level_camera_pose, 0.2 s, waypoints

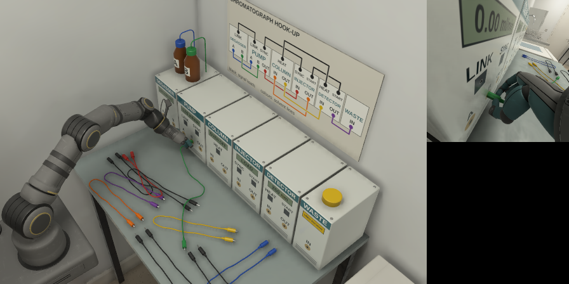R -106 1109 1172, 40 86 32, 62 0 -78, 1, tips 13 30 91, 15 49 92, 6 38 52. Base. Camera 1163, -1 68 73, 100 1 0
R474777543540586532562500422001t500500500i500500500m500500500 B500500500

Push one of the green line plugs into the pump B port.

R473777543539586532562500422000t502511494i502489494
